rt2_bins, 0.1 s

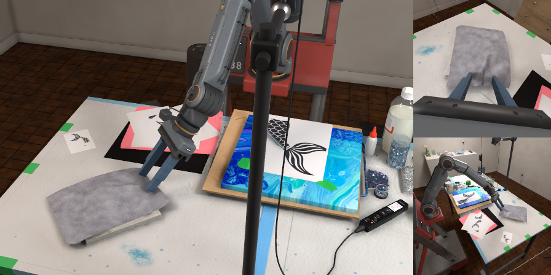R 755 -231 40, 38 -49 -79, -79 -61 0, 59. Camera 1742 182 935, -79 -20 -58, -25 97 1

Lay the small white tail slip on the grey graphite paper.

0 128 128 128 128 128 128 135
